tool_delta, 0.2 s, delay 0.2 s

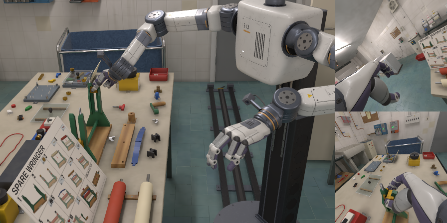R -335 669 1572, -71 70 1, 3 1 100, 22, tips 15 28 124, 24 65 125, 6 66 125, -10 43 56, -22 42 51. L 126 548 791, -42 86 -28, 73 50 47, 52, tips 15 -13 124, 24 -80 125, 7 -81 125, -10 -40 66, -22 -39 59. Base. Camera 882, -1 45 89, 100 2 0

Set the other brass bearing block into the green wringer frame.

R452500547500500500485t501518495i499492498m500491497r500499500l500500500 L500500500500500500501t500501500i500500500m500500500r500500500l500500500 B500500500
